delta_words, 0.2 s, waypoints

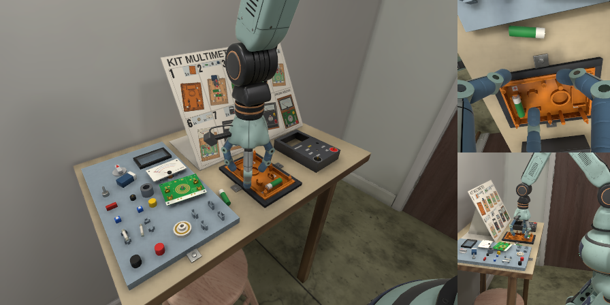R 40 359 460, 0 100 0, 7 0 100, 64, tips 0 -40 147, 35 20 147, -34 20 147. Camera 399, -1 55 83, 100 1 0

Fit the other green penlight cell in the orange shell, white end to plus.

R left 21 down 1 near 14 cw 19 tipleft 1 open 1t500500500i500500500m500500500
